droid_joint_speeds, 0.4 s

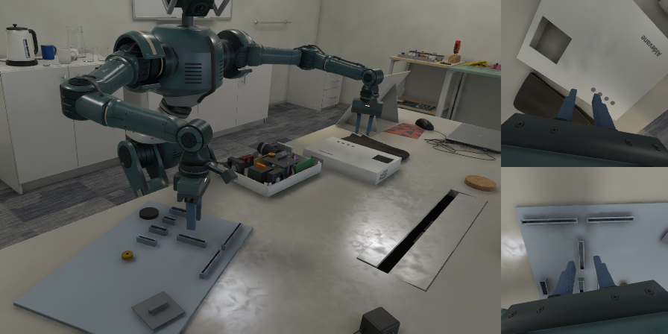R joints 76 61 -83 84 -96 84 -9, 496 -391 80, 0 1 -100, 53 -85 -1, 34. L joints 86 66 -90 73 89 -86 -60, 495 485 117, 0 0 -100, -92 -38 0, 30. Torso joints 333. Base. Camera 1099 -959 578, -57 72 -40, 76 64 7

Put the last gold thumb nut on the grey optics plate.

[-0.16, 0.51, 0.06, -0.11, 0.11, -0.15, -0.49, 0.65, 0.00, 0.00, 0.00, 0.00, 0.00, 0.00, 0.00, 0.73, 0.000, 0.000, 0.000, 0.000]
